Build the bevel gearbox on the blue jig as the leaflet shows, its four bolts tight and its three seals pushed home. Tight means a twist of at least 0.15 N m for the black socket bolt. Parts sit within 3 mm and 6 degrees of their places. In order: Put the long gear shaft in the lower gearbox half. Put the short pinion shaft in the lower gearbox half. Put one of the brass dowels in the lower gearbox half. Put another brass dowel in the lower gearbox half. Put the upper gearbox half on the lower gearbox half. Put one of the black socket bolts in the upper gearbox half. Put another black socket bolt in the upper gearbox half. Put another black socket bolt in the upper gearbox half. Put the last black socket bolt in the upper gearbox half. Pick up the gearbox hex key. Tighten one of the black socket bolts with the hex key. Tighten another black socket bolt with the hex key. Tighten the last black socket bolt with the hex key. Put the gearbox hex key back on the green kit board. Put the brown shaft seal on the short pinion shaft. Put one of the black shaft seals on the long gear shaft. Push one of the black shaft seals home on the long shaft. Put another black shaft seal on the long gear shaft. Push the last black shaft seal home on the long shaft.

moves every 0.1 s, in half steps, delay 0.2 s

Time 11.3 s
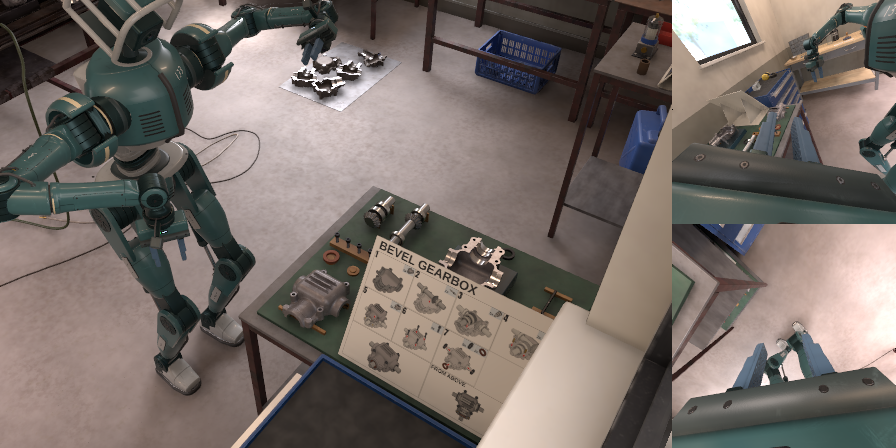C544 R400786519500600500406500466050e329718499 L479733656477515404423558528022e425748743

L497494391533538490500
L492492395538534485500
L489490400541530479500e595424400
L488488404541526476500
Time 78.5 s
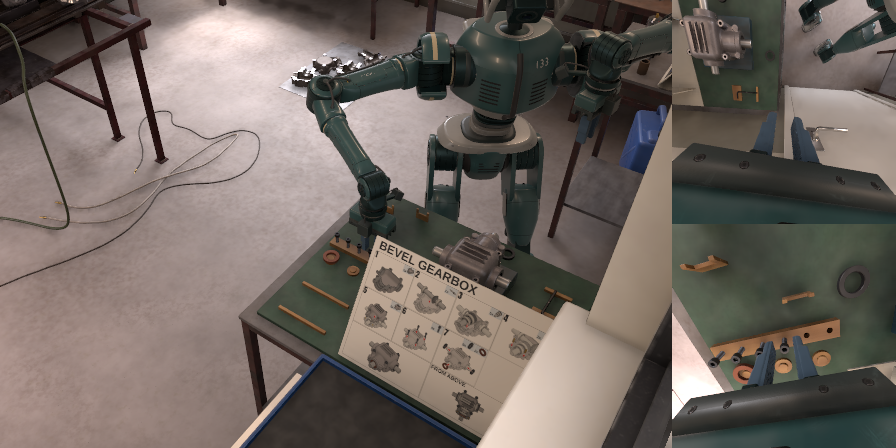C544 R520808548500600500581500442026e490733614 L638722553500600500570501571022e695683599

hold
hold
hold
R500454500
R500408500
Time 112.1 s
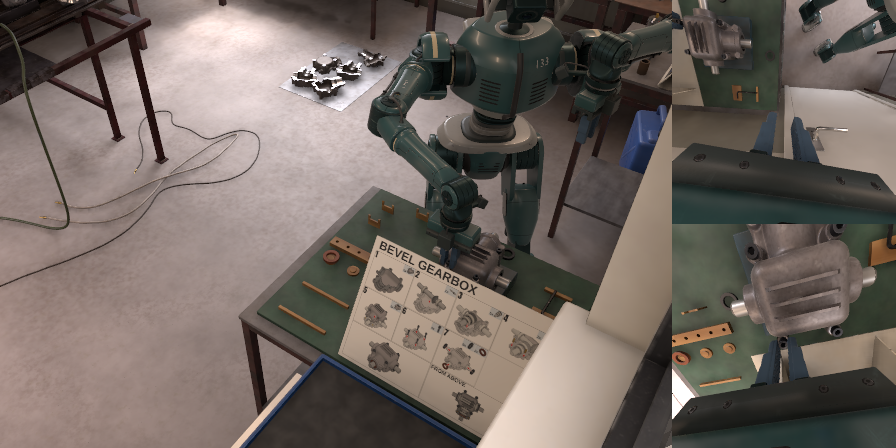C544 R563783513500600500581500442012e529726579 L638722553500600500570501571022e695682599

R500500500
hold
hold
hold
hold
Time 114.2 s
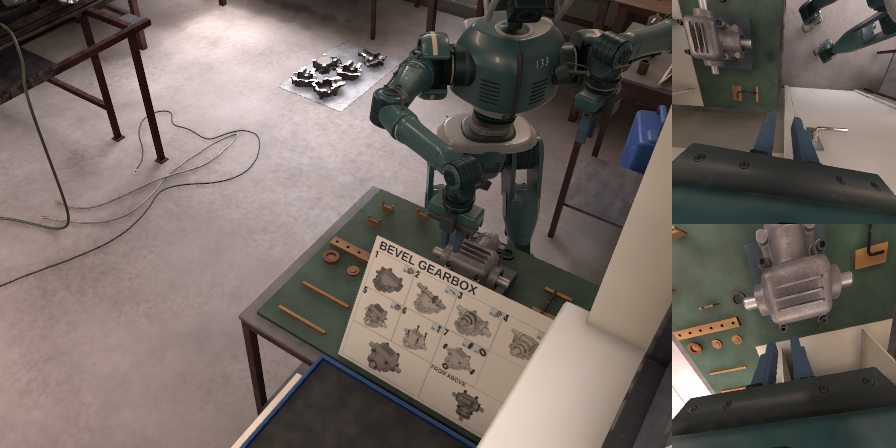C544 R563768513500600500581500442019e530720580 L638722553500600500570501571022e695683599

hold
B501500500
B506498499
B514494498
B517493497
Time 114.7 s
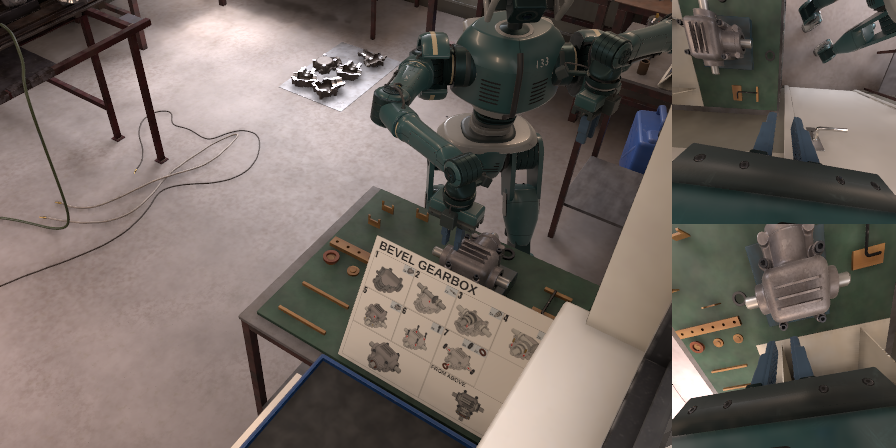C544 R563768513500600500581500442019e530719580 L638722553500600500570501571022e695683599

hold
hold
hold
hold
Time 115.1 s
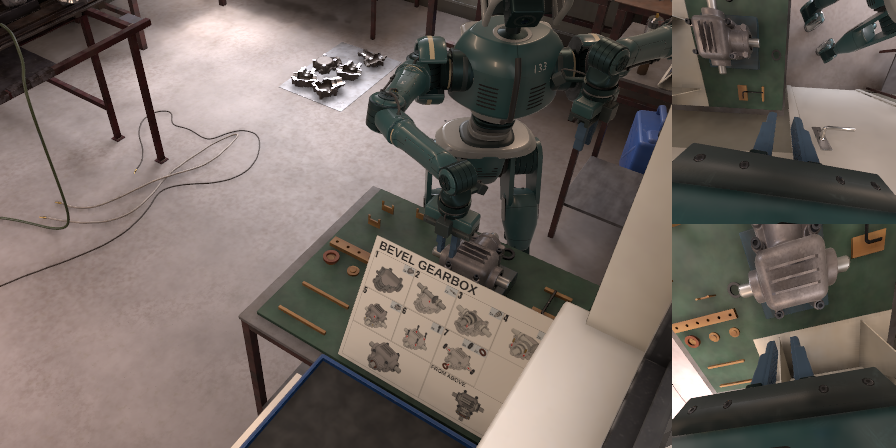C544 R560768507500600501581500441019e528719575 L634723546500600500571500571022e693683593

hold
hold
hold
hold
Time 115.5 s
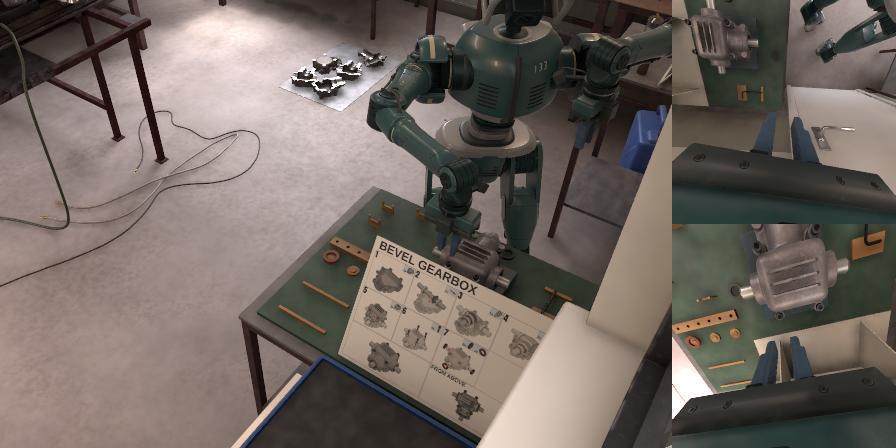C544 R560768508500600501581500441019e528719575 L635722547500600500571501571022e693682594

hold
hold
L495536475500474500500
L490572449500448500500
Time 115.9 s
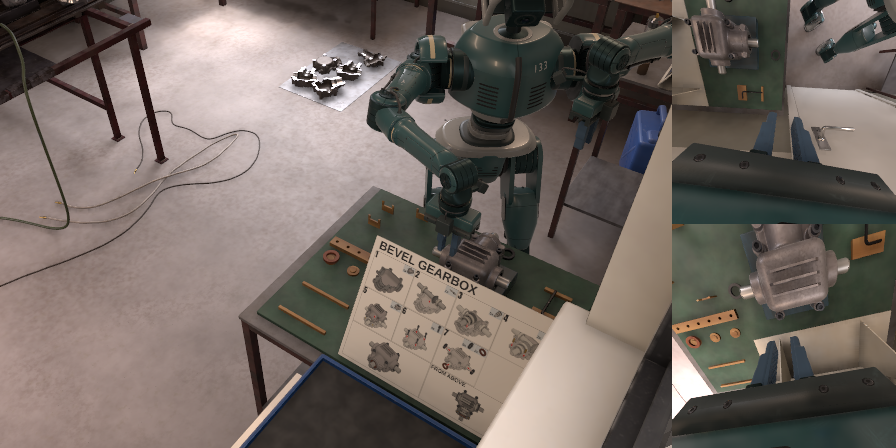C544 R560768508500600501581500441019e528719575 L635722547500600500571501571022e693683593

L488590437502436500500
L486588436500434500500
L488588438500434500500e463530468
L488588438500436500500
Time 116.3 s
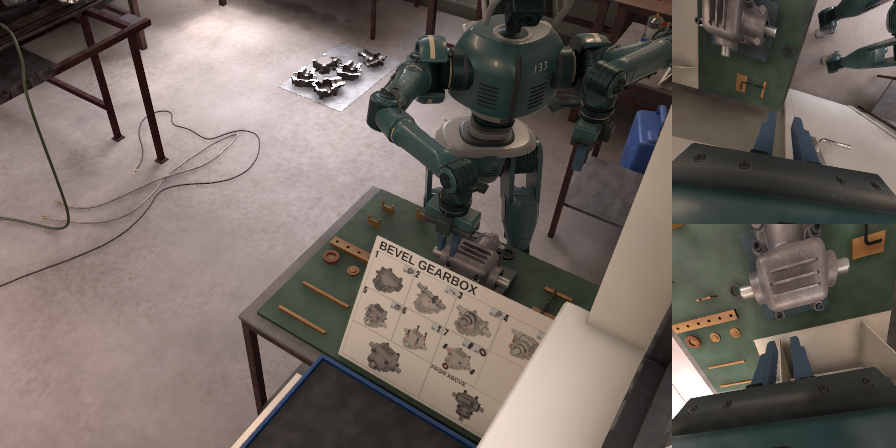C544 R560768508500600501581500441019e528719575 L633734539500600500547500588022e689687589

L488588437498436500500
L488590438498436500500
L489592443498434500500
L488596449500434500500
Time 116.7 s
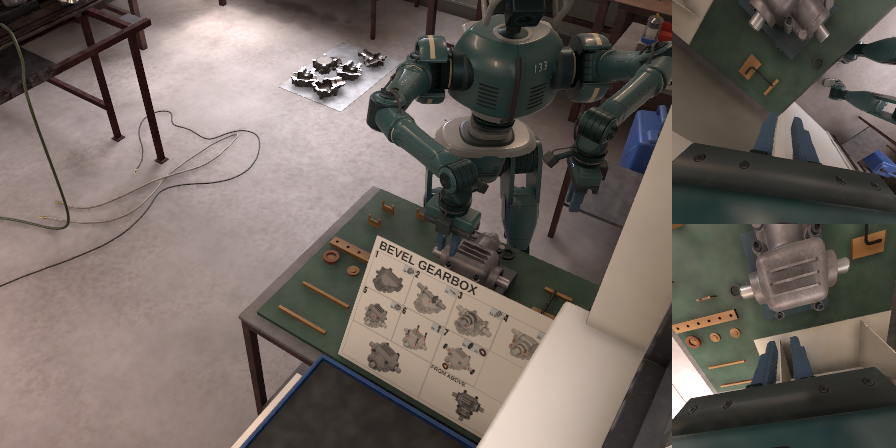C544 R560768508500600500581500441019e528719575 L631752526500600500502500600022e681694581

L490598455500436500500
L493600464498436500500
L495604473498434500500e480568478
L496606481498438500500e488576479
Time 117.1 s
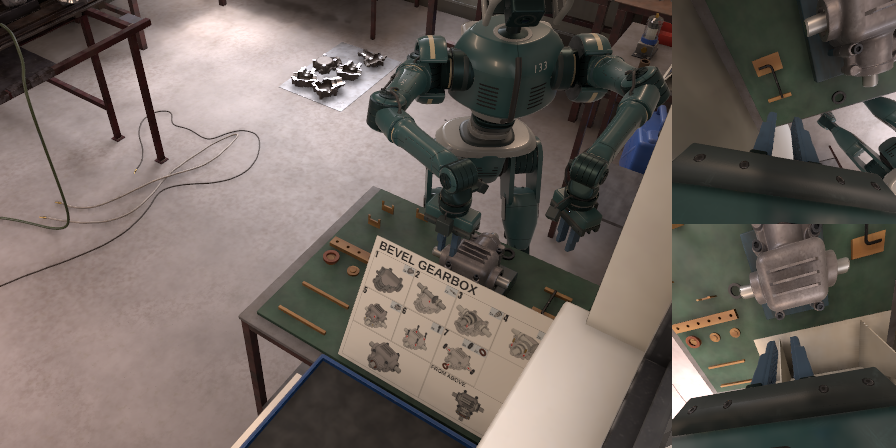C544 R560768508500600500581500441019e528719575 L629772515500600501456499590022e672707575

L496610489498452502500
L499600496498470502500
L500562498500486500500
L500522500
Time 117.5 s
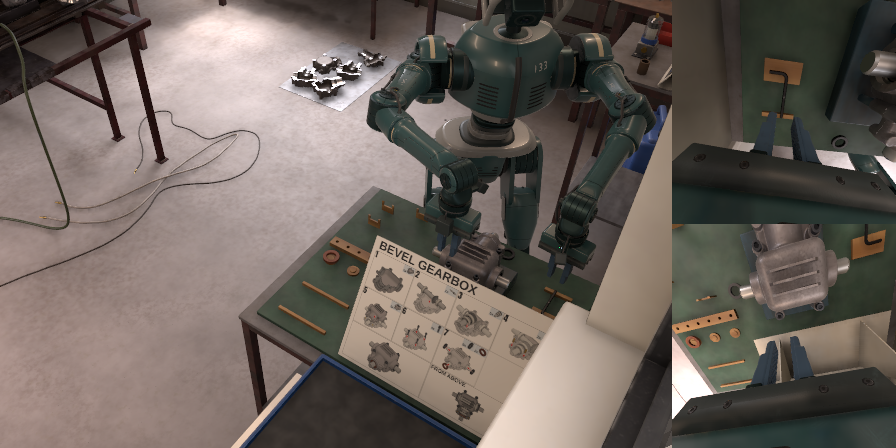C544 R560768508500600500581500441019e528719575 L628795511500600500422500563022e669721571

hold
hold
L500524500
L500546500
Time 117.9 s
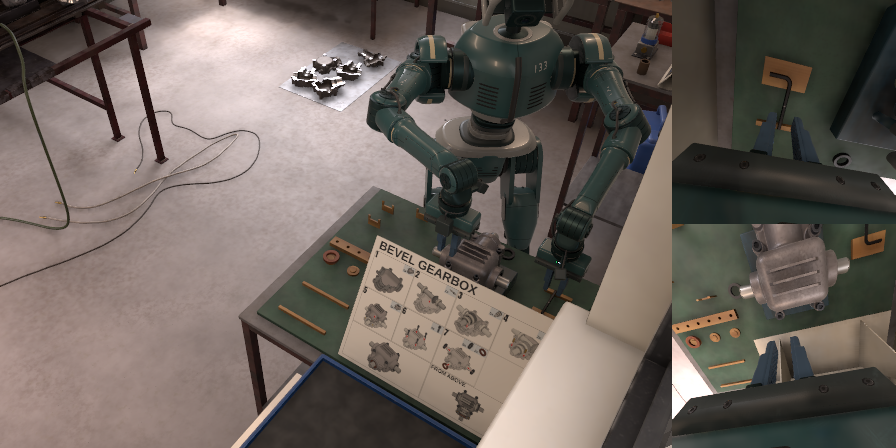C544 R560768508500600501581500441019e528719575 L628803510500600500419500558022e668726570

L502548500500500498500
L502536500e498532498
L500528500
L500524500
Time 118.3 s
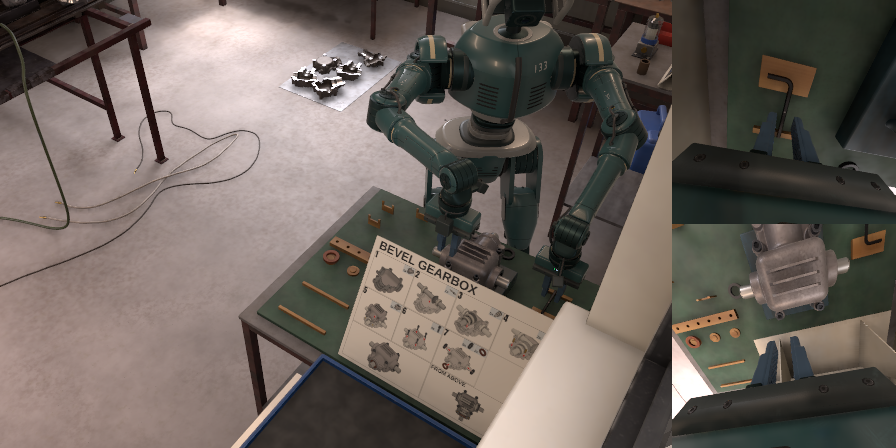C544 R560768508500600501581500441019e528719575 L628810510501600500419501558022e667731570

L500514500
hold
hold
L500500500500500500478
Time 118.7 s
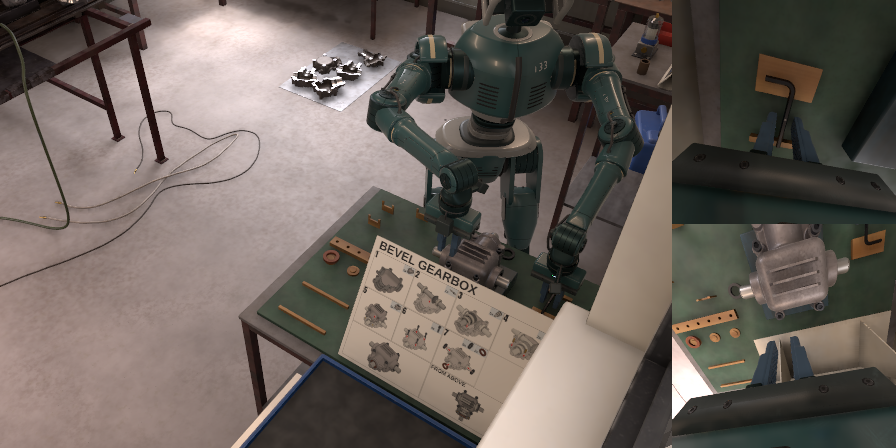C544 R560768508500600501581500441019e528719575 L628815510501600500419501558022e666735570

hold
hold
hold
hold
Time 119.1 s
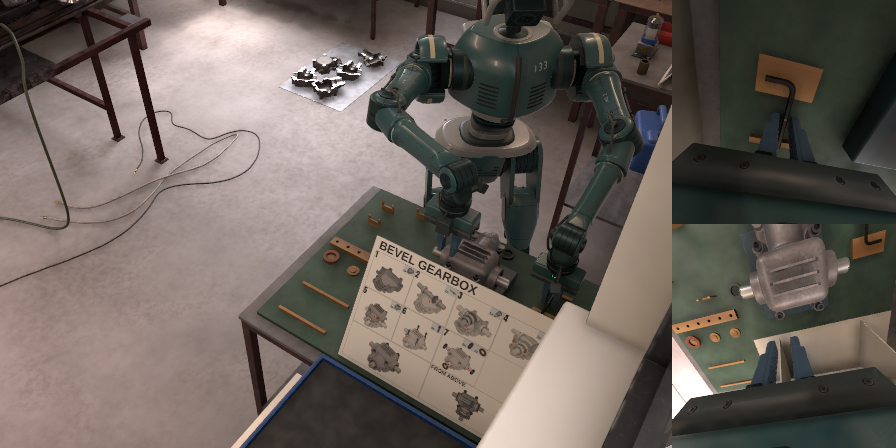C544 R560768508500600501581500441019e528719575 L628815511501600500419501558010e666735570

hold
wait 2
R510478533493506495513 L500476500
R519456567484512489500 L500448500
R523448590478516486500 L500414500
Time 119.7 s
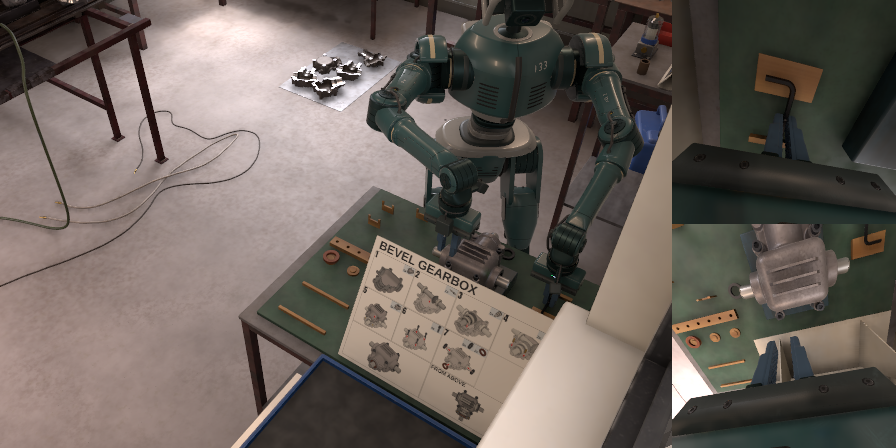C544 R561768509500600500581500441019e528719575 L628815511501600500419501558006e666735570

R524456594481516484500 L500396502
R527464593483516484500 L500388498
R529464593483516484500 L500386498
R528464595483514482500 L500386502
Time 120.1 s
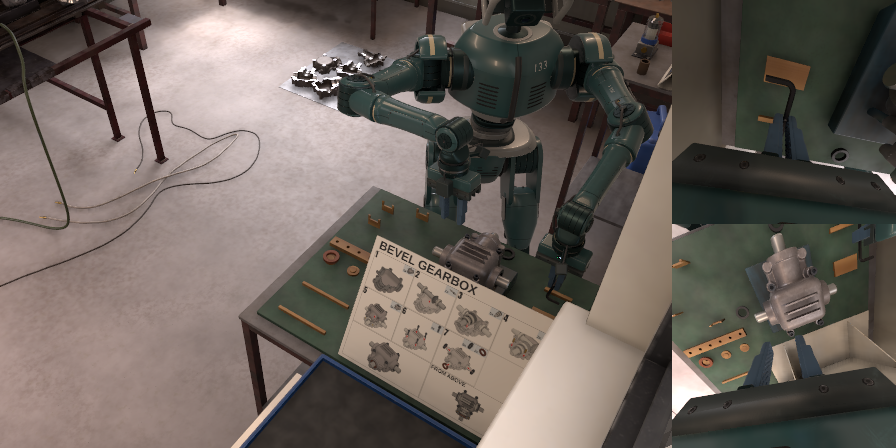C544 R565758527510598485573483434032e510715586 L628796510501600500419501558006e669726570

R526462595483514482500 L497388504
R527464593485514483500e461488553 L484410517504506501500
R529462593485514481500 L467436534507514505500
R528464595485514481500 L456464546514532513500
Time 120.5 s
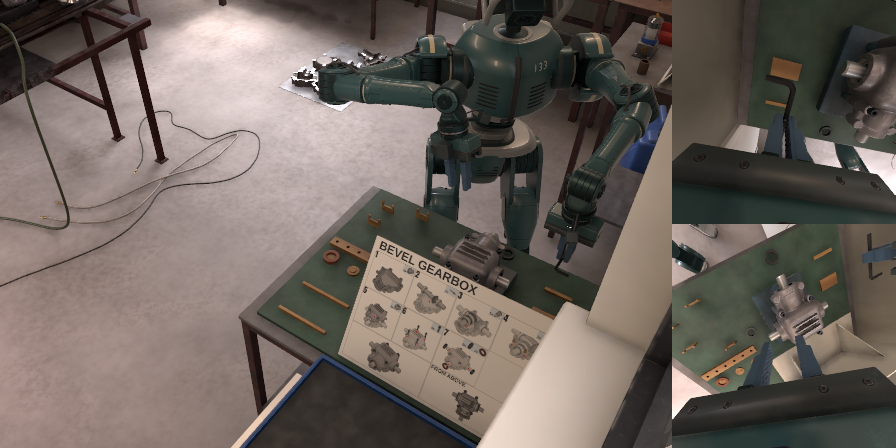C544 R571750547519594471563466430032e498715598 L628772511501600500419501558006e670714572

R525466589485514481500 L453482552520552520500
R516480554 L451494554523562527500
R506492520497502495500 L449494553522562531500
L449494551520560534500
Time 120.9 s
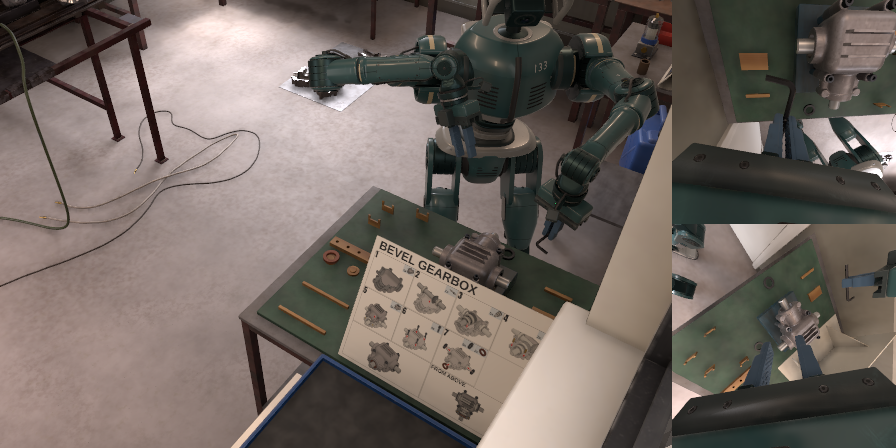C544 R576743565527587459550451429032e492713608 L618765521492599512439485578006e670711573

L451494554517560536500e493522495
L451492554517560540500e493522496
L448492555514558543500
L451492554511554547500
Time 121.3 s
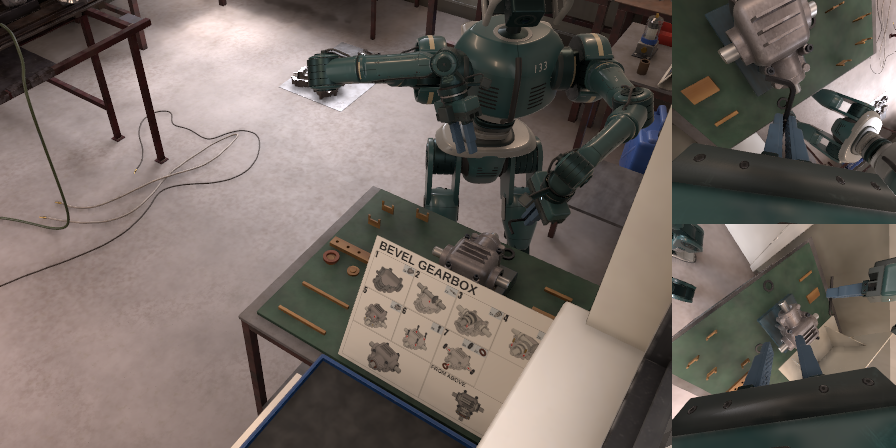C544 R577742566528587459550450429032e491713609 L608764532478592533485464592006e669716572

L451494554508552551500
L451492552508550553500
L451492554506548554500
L451492554503544558500
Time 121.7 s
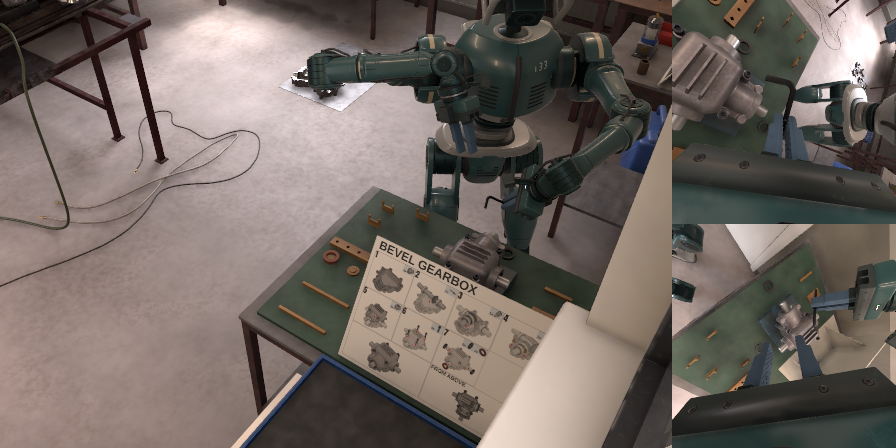C544 R577742566528587459550450429032e491713609 L597763544465578551535461585006e668722571

L451492554501542559500
L449492553500538561500
L451492552501534559500
L471494531501520539500
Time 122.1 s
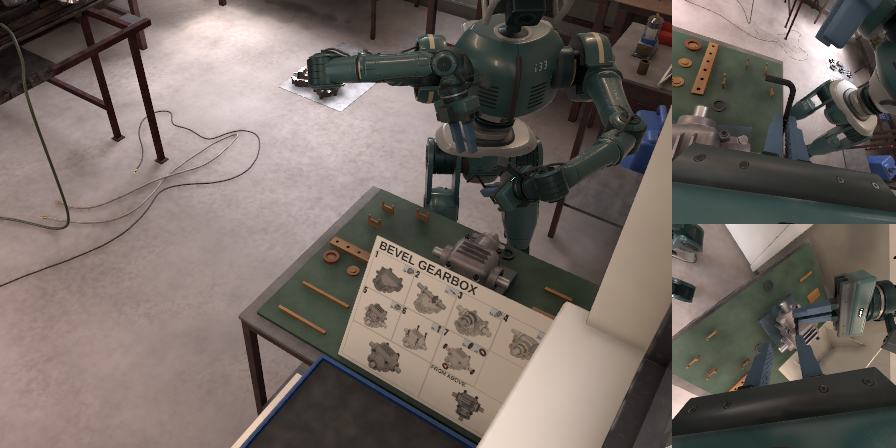C544 R577742566528587459550450429032e491713609 L586761555454560565573483567006e667731570

L490498510
hold
hold
R505516495
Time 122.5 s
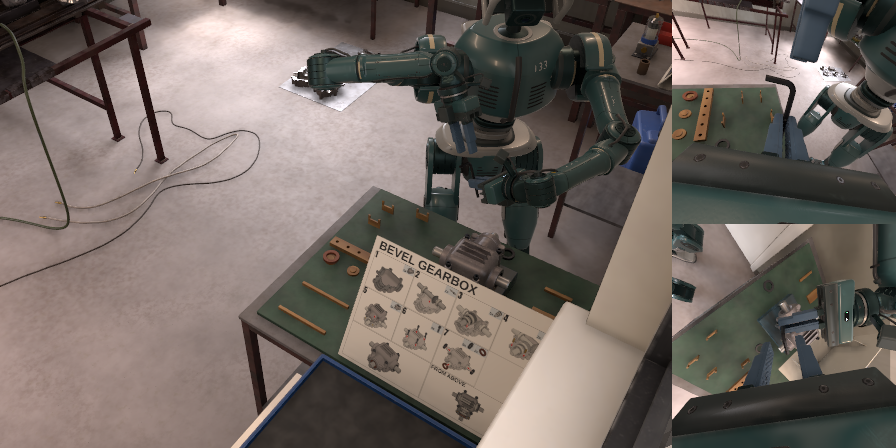C544 R577742566528587459550450429032e491713609 L581760560450549571582501557006e665739570

R511530488502500500500
R513538484
R512536482
R511536484
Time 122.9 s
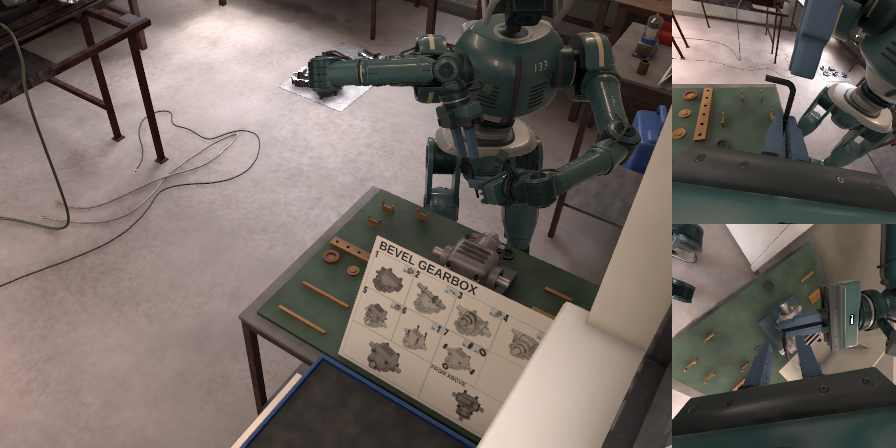C544 R578746564528587460550451429032e492713607 L581760560450549571582500557006e665739570

R511534484
R506522489
hold
hold
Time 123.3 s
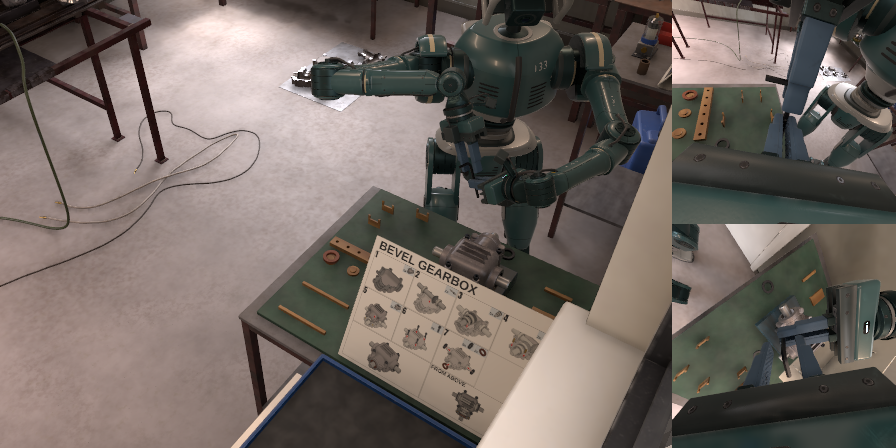C544 R581754561528587460550451428032e494716604 L581760560450549571582500557006e665738570

R500500502500500502468
hold
hold
hold
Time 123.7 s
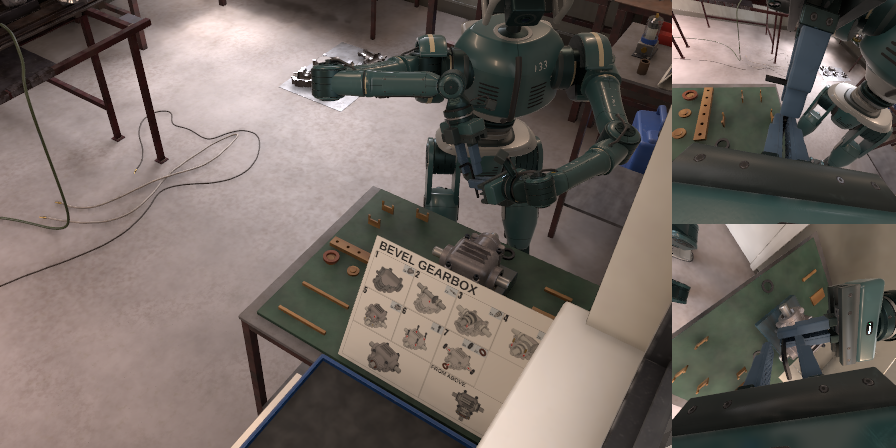C544 R581754561527587460550451429027e494716603 L581760560450549571582500557006e665738570

hold
hold
hold
hold
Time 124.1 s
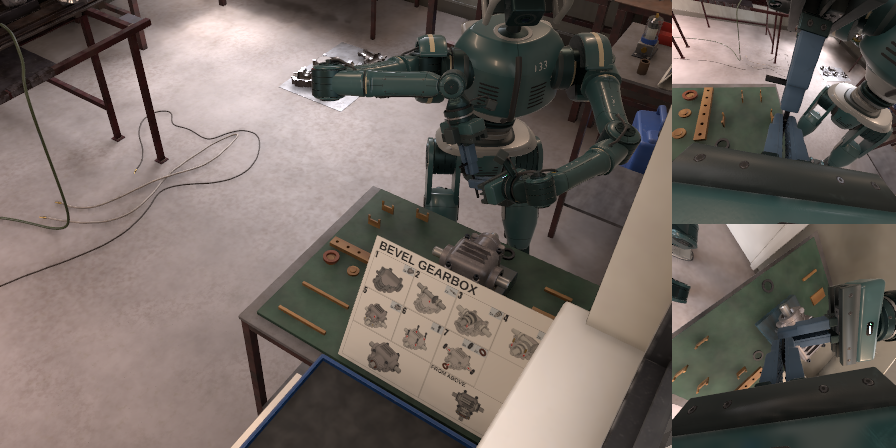C544 R581754561527587459550451429006e494716603 L581760560450549571582500557006e665738570

L500500500500500500516
hold
hold
hold
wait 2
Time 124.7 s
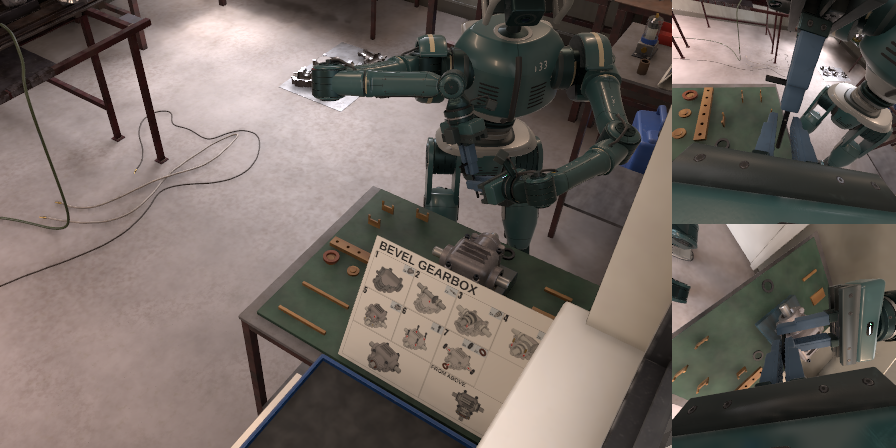C544 R581754561527587460550451428006e494716603 L581760560450549571582500557022e665738570

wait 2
L508492489
R501500496502502500500 L517484477
R497502475511504504500 L525474464
R495506454521508508500 L533470458498500500500
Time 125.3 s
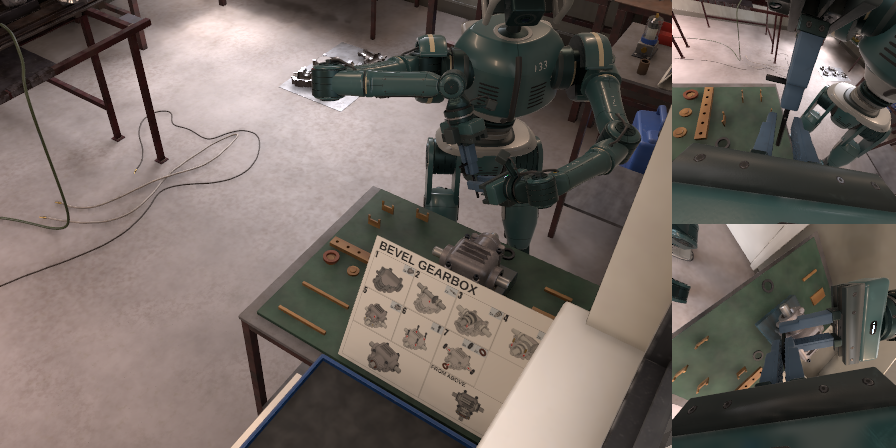C544 R581754561527587460550451428006e494716603 L582759559450549571582500557022e665738570

R493508444526510511500e541482459 L545466460488500489500
R495506444528510514500 L556462466478498479500
R494504448528512516500 L563460472474496477500e535436501
R494504448528512516500 L562462473474496477500
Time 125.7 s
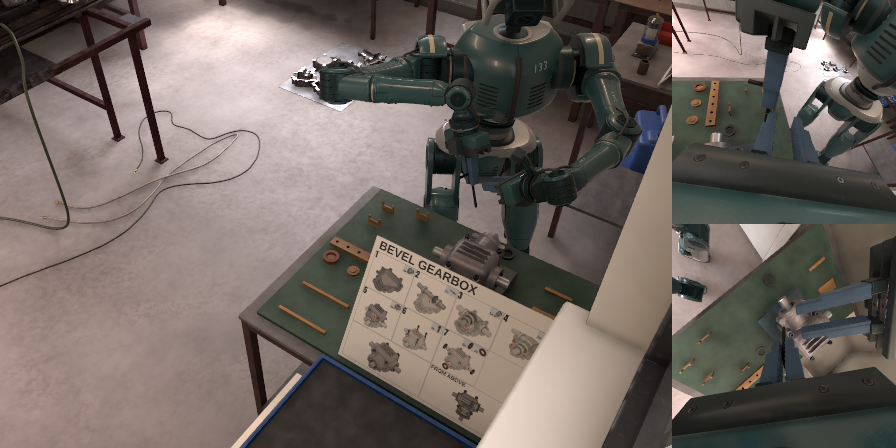C544 R579756551519594473548467419006e499714597 L590753550452556568582499558022e664733570

R494508448527512518500 L563464472472496476500
R494512450525512517500 L563462472472496474500
R495522462520510514500 L565462472472496474500
R496528477515508509500 L563462472472496476500
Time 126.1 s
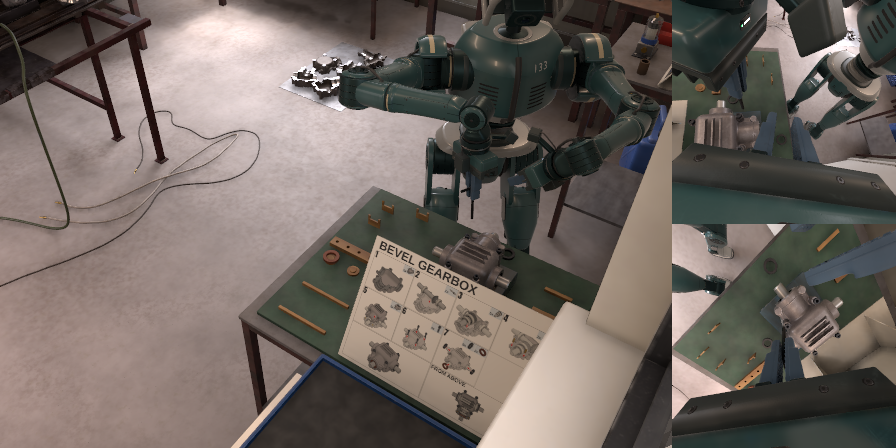C544 R578757541506599492544490411006e511711587 L603744545462575554580497561022e671720571

R498520489507504505500 L560462473472496478500
L562462473472496476500
R500500500 L564462474472494476500
L560462473472494478500
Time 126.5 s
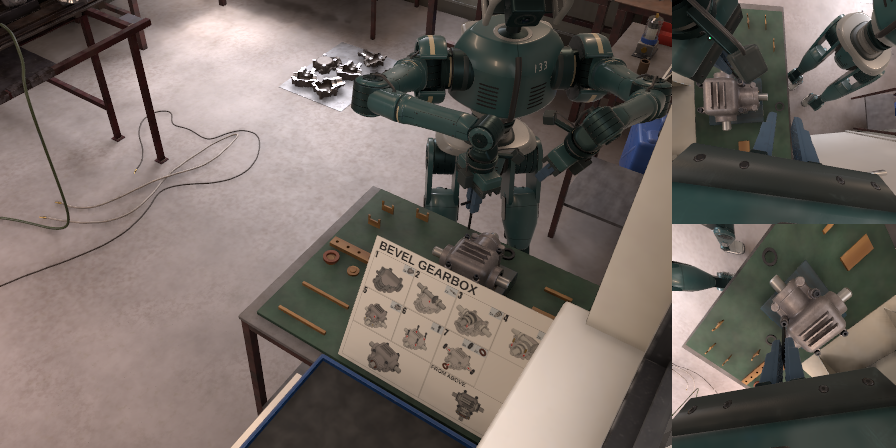C544 R578761536499600501540501408006e519712582 L617736539475590536577496564022e677710574

L563462472470494478500
L563462472470494478500
L563464472472494478500e521456529
L558464475473496480500e518452532
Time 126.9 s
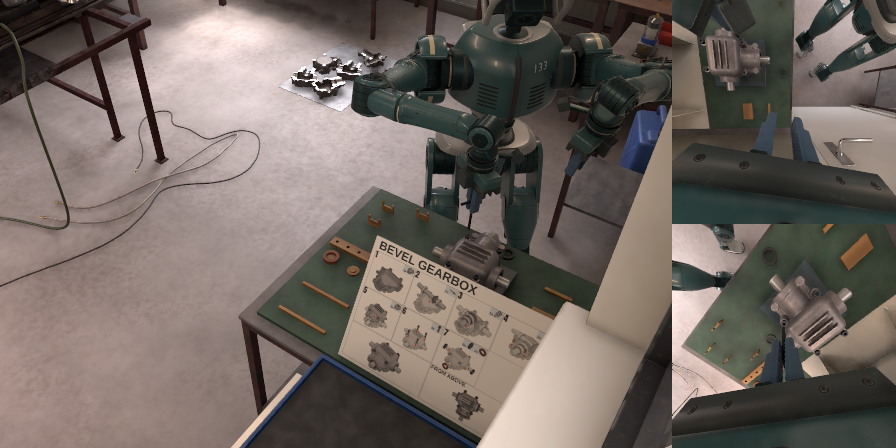C544 R578761536499600500540501408006e519712582 L630728533489598515573498568022e682701578

L536476483482498488500e510468520
L514490492493498495500e504486511
L500502498
hold
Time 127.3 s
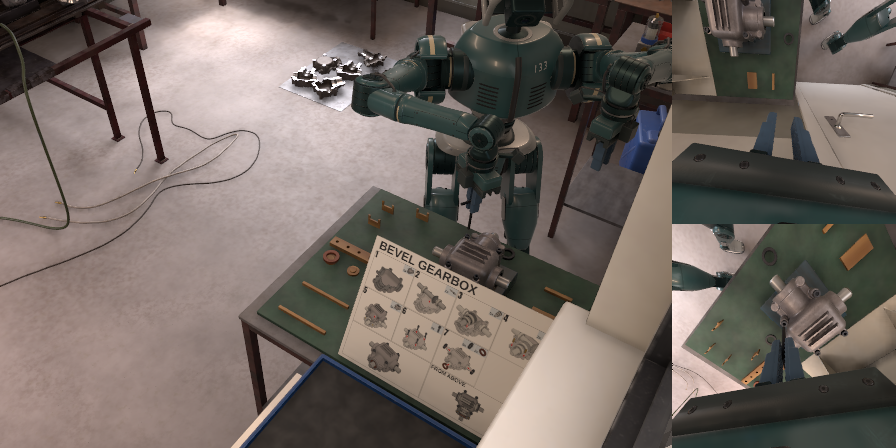C544 R578761536499600500540500408006e519712582 L640722529500600499571500570022e685693583

hold
hold
R502514500
R502526500
R502528500500500502500
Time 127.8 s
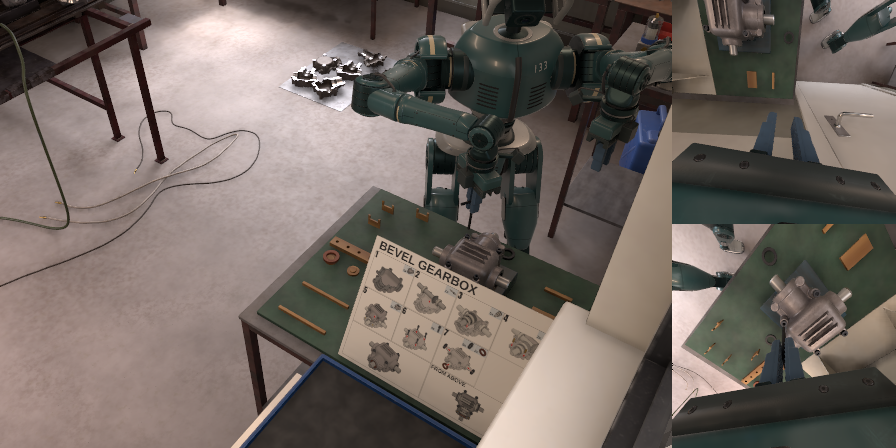C544 R578761536499600500540500408006e519712582 L640722529501600499571500571022e685692583

R500520500
R500514500
R500510500
hold
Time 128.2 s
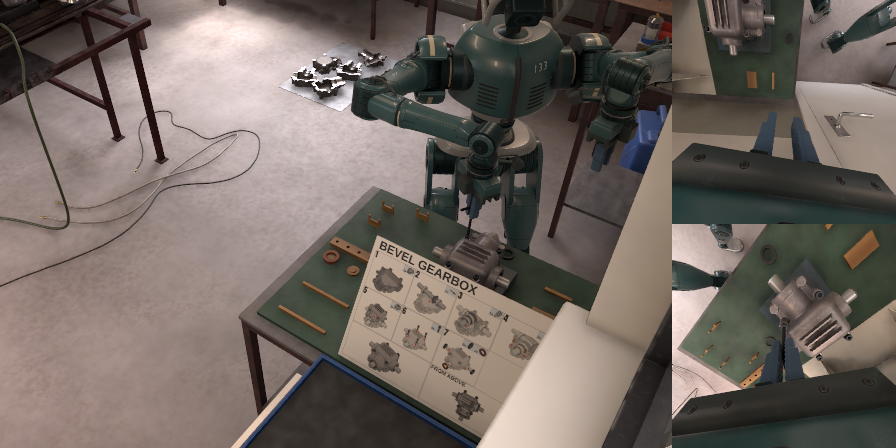C544 R578766536499600500540501408006e519714581 L640722529501600499571500571022e685692583

hold
hold
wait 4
R502500502500500498510
R502500502500500498508
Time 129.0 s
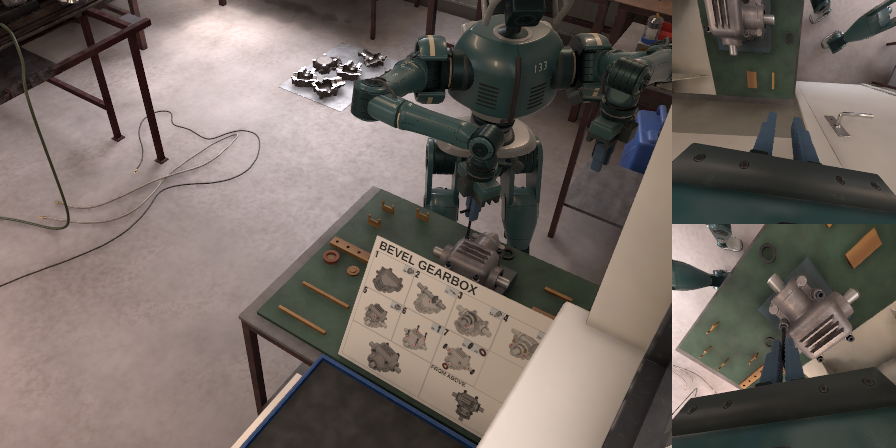C544 R578768536498600500540501408006e518715581 L640722529501600499571500571022e685692583

hold
hold
R494496497500500500531
R489490494
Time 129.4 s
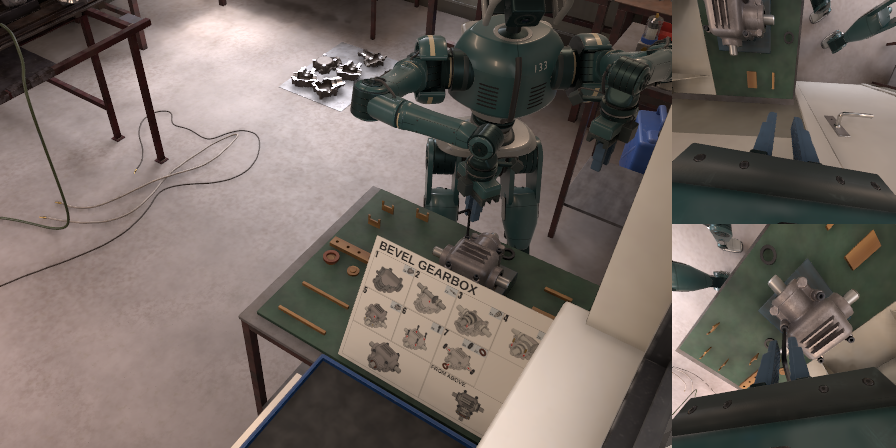C544 R578768537499600500540500408014e518715581 L640722529501600499571500571022e685692583

R483486495500500498500
R480486500
R478492508
R477496514
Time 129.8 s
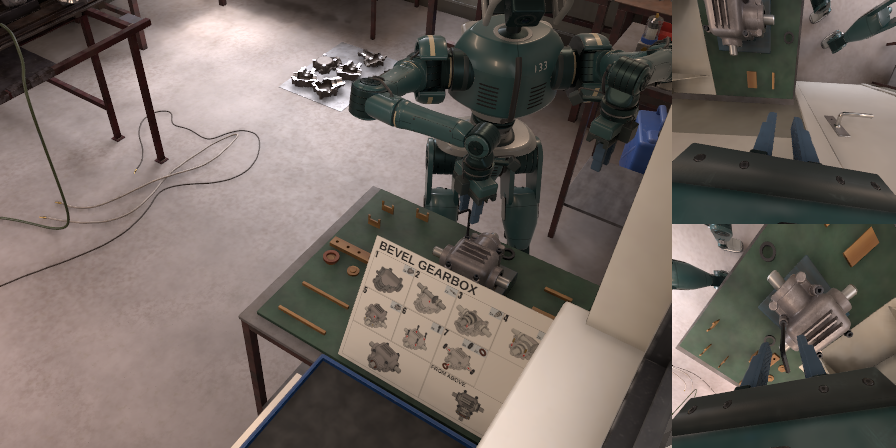C544 R575766536500600500540500408041e517715582 L640722529501600499571500571022e685692583

R477500524500498500500
R477500536500494500500
R488500542502492500500
R504500544502492502500e487490514
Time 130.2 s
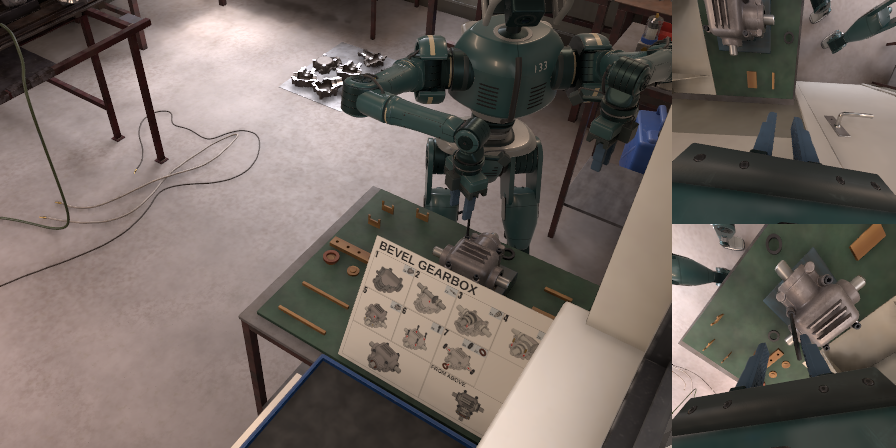C544 R571765539500600500541500409045e512715585 L640722529501600499571500571022e685692583

R524500535500492502500
R537500521500492500500
R542500502500490498500
R540502483502490500500
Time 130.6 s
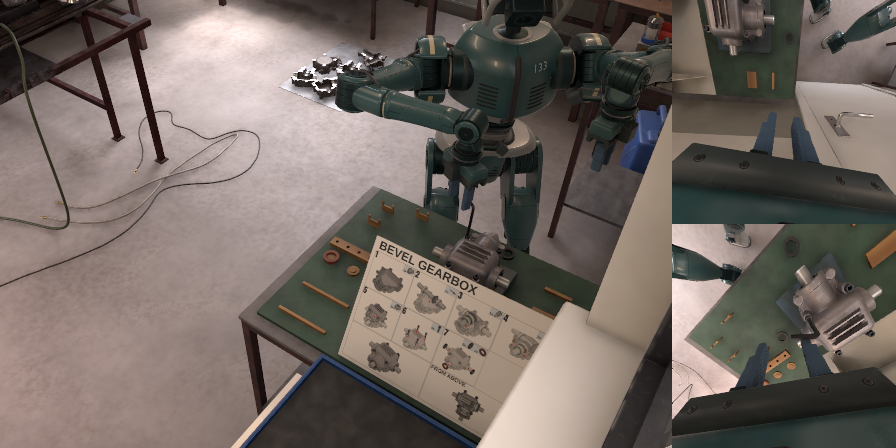C544 R573765547499600500546500411045e509713588 L640722529501600499571500571022e685692583

R530502469502492500500
R514502460500492500500
R496500456498490498500
R477500461500492500500
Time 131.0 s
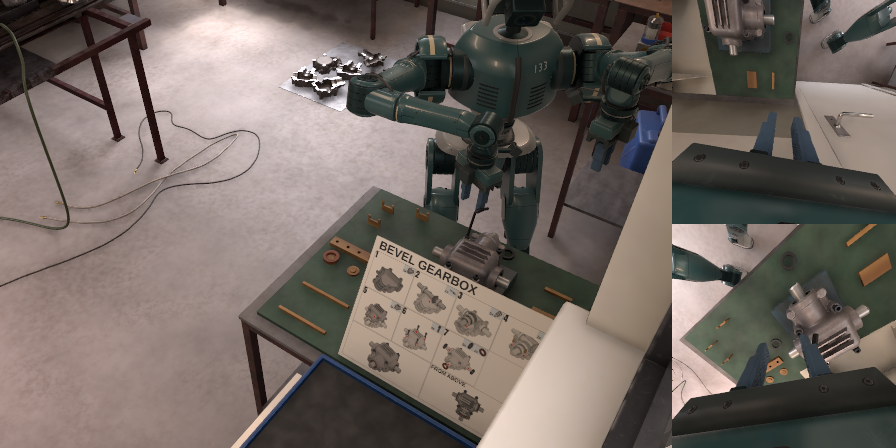C544 R580765543499600501552501414045e516713583 L640722529501600499571500571022e685692583

R463500472500492500500
R455500489500492500500
R456500508498492500500
R464500526498492500500
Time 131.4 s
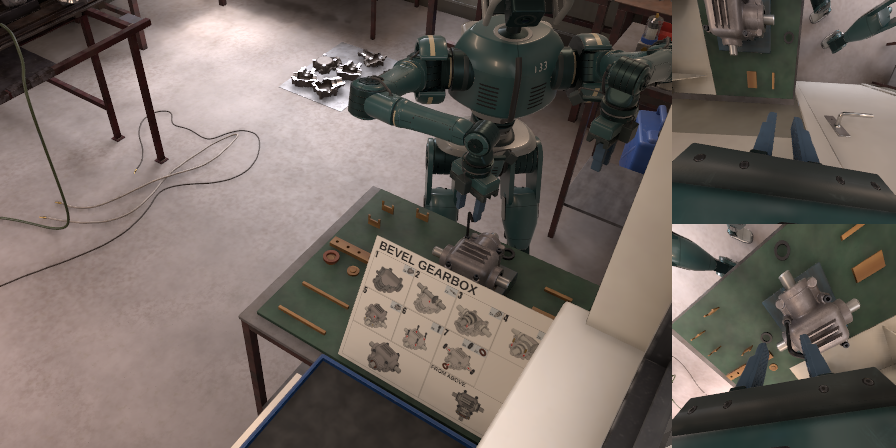C544 R575765537500600501557501418045e517715582 L640722529501600499571500571022e685692584

R479500537500492500500
R496500542502492500500
R513500539500492500500
R531500529500490500500
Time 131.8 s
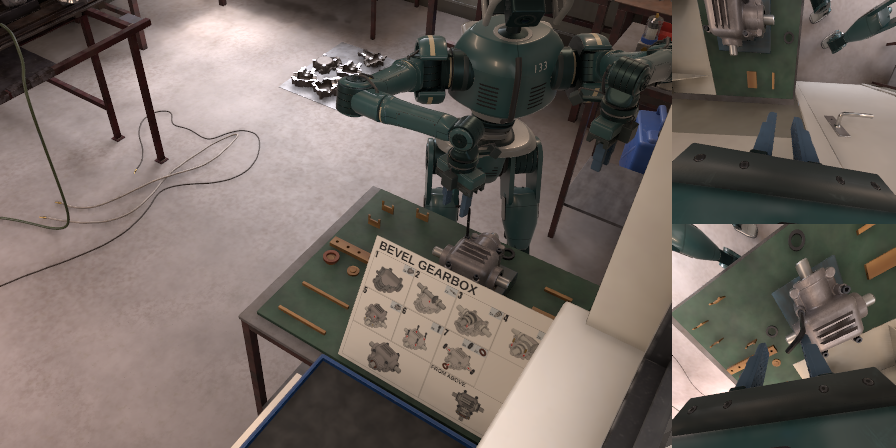C544 R568765542500600500562500421045e509716587 L640722529501600499571500571022e685692583

R540500512500490500500e523490484
R544502494502492500500e533488478
R535502476502492500500
R522502461500492500500
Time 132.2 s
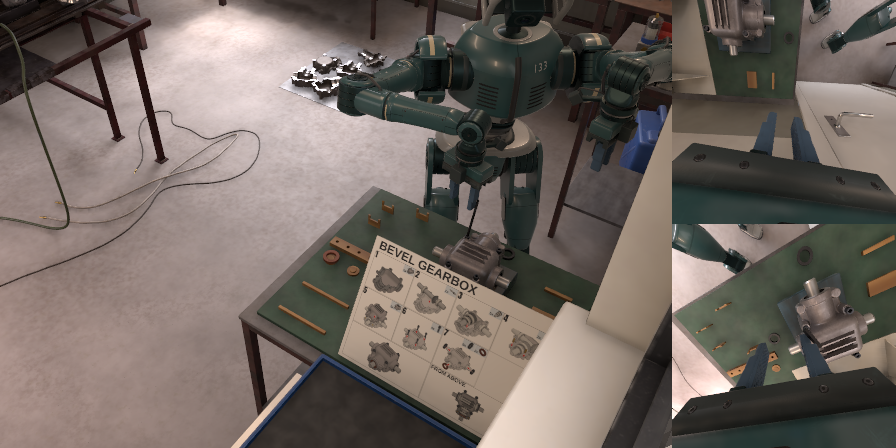C544 R575765547500600500567500426045e510715586 L640722529501600499571500571022e685692583

R507500456500490500500 L500500500
R488500457500490500500
R470500468500492500500
R457500481498492500500
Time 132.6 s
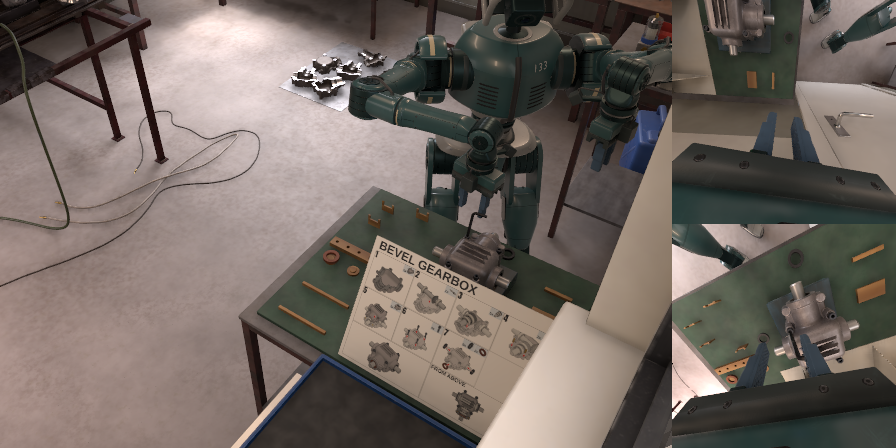C544 R578765539499600501572501430045e517714582 L640722529501600499571500571022e685692583

R455500499498492500500
R460500517500492500500
R471500531500492500500
R486500540500492500500
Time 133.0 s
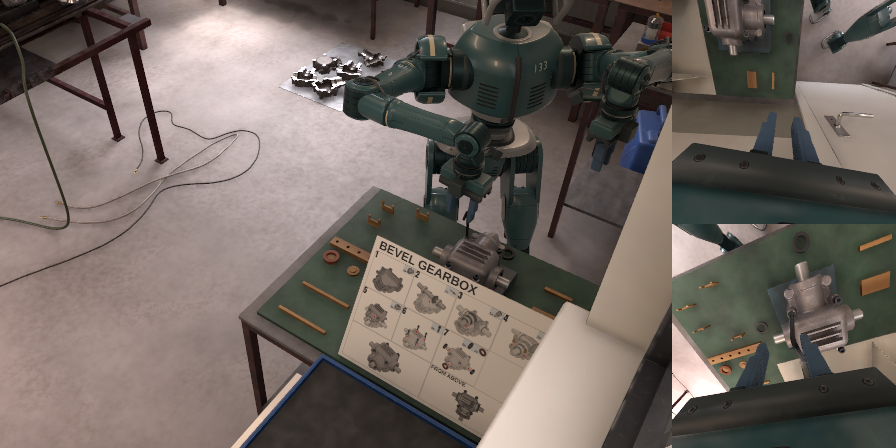C544 R570766536500600500576500435045e514716584 L640722529501600499571500571022e685692583

R504500542500492500500
R524500535500492500500
R537500519502490500500
R544502503502490500500
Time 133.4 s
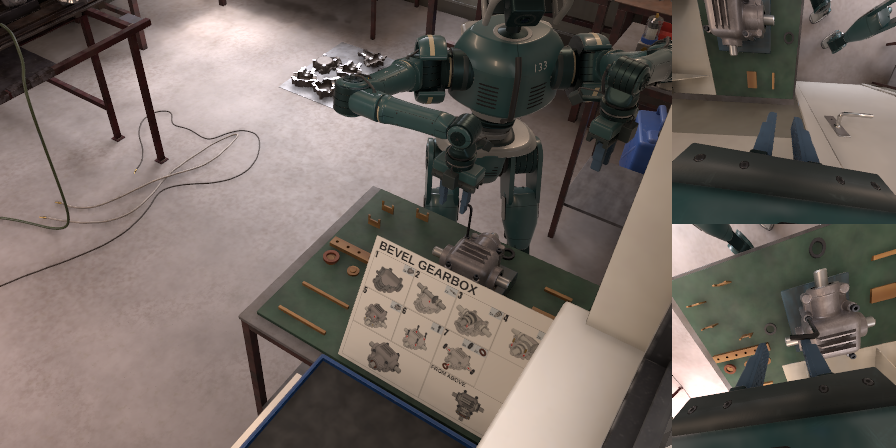C544 R568766544500600500579500439045e508716588 L640722529501600499571500571022e685692583

R540502483500492500500
R530500469500492500500
R516500460500492500500e528496483
R497500455500490500500e518496489
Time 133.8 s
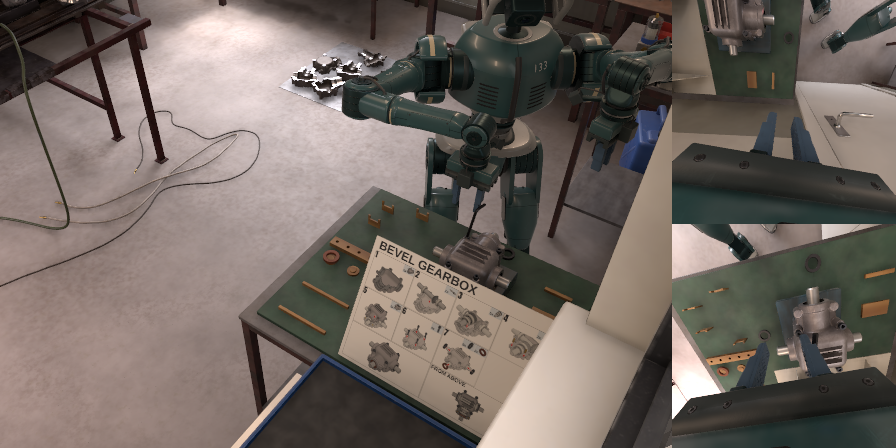C544 R576766543500600500583501444045e513716584 L640722529501600499571500571022e685692583

R489500463
hold
R497502495
hold
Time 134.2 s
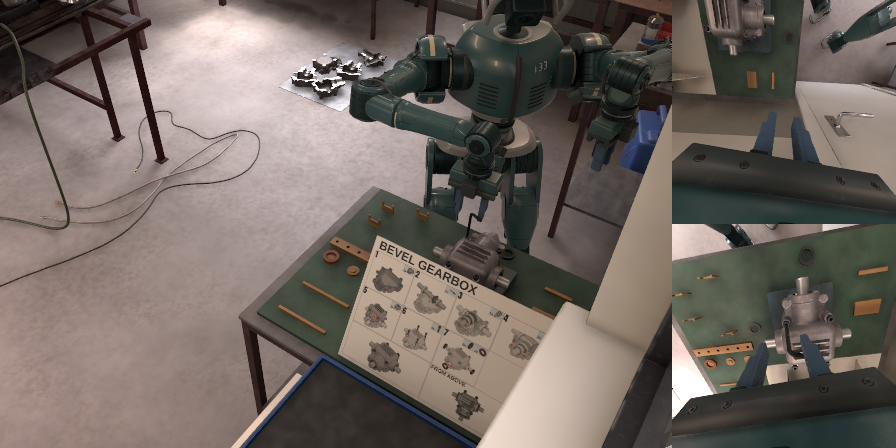C544 R576766536499600501586501449045e517715581 L640722529501600499571500571022e685692583

hold
hold
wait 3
R481502492500496500500
R462502488500492500500
